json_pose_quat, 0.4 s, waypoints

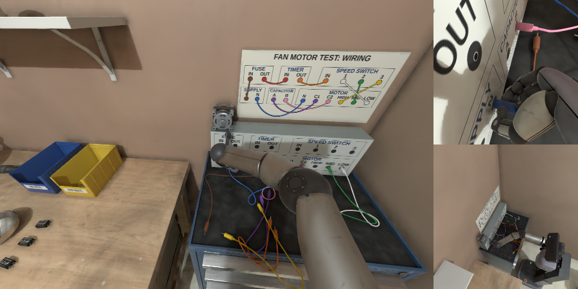R 678 2 1006, 70 30 -65, -11 -85 -52, 1, tips 12 29 90, 15 48 93, 5 38 53, -8 36 47. Base. Head 6 38. Camera 135 6 1530, 79 8 -61, 10 -100 0
{"arm": {"position": [0.678, 0.002, 1.006], "rotation": [0.228, -0.895, 0.153, -0.351], "gripper": 0.001, "thumb": [0.012, 0.029, 0.090], "index": [0.015, 0.048, 0.093], "middle": [0.005, 0.038, 0.053], "ring": [-0.008, 0.036, 0.047]}, "base": [0.000, 0.000, 0.000], "head": [0.099, 0.661]}

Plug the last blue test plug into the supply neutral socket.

{"arm": {"position": [0.684, 0.001, 1.007], "rotation": [0.087, -0.919, 0.095, -0.372], "gripper": 0.000, "thumb": [0.017, 0.047, 0.080], "index": [0.019, 0.030, 0.080], "middle": [0.005, 0.038, 0.052]}, "head": [0.098, 0.661]}
